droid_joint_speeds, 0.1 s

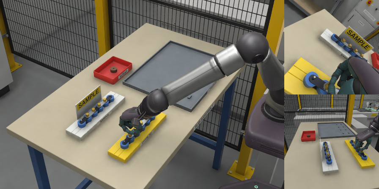R joints -60 41 -23 88 -25 31 70, 532 358 54, 0 0 -100, 100 -8 0, 0, tips 18 39 106, 19 52 108, 7 43 74, -10 40 66, -21 39 60. Torso joints 644. Camera -27 1287 1125, 37 -68 -63, -88 -48 0

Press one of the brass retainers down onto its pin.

[-0.01, 0.05, -0.01, 0.01, 0.00, -0.05, 0.03, 1.00, 0.000, 0.000, 0.000, 0.000, 0.000, 0.000, 0.000, 0.000, -0.010, 0.000, 0.000, -0.010, 0.000, 0.000, -0.010, -0.001]
